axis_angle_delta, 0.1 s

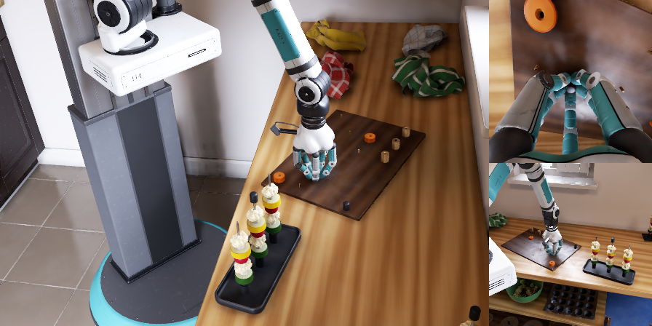R 513 227 847, 0 0 -100, 34 94 0, 13, tips 0 -13 148, 13 -4 148, 9 12 148, -10 13 147, -14 -4 148. Base. Camera 1431 -606 1797, -67 45 -59, 61 79 -8

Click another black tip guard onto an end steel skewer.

position: 0.0 0.0 0.0; gripper: 0.0; thumb: 0.0 1.3 -0.9; index: -1.8 0.5 -1.4; middle: -1.2 -1.6 -1.3; ring: 1.2 -1.6 -1.2; little: 1.7 0.5 -1.3
base: 0.0 0.0 0.0
